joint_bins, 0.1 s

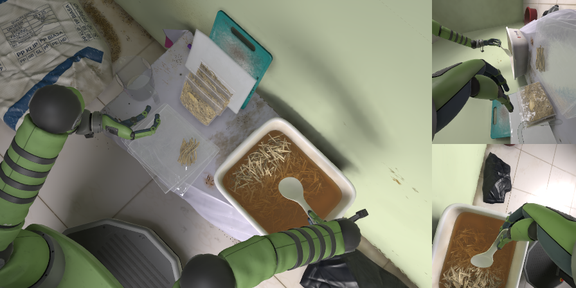R joints -26 59 -60 84 37 56 73, 708 -293 185, 18 60 -78, -23 -74 -63, 4, tips 15 33 146, 23 51 143, 6 52 144. L joints -7 57 -47 128 -63 -98 -62, 593 276 154, 93 -12 -35, 5 98 -19, 31, tips 15 -18 147, 23 -64 143, 6 -64 144. Torso joints 290. Camera 448 -142 1447, 17 15 -97, 70 -71 1

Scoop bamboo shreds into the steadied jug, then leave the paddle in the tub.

128 128 128 128 128 128 128 0 128 128 128 128 128 128 128 128 128 139 129 133 118 115 131 117 66 128 128 128 128 128 128 128 128 128 128
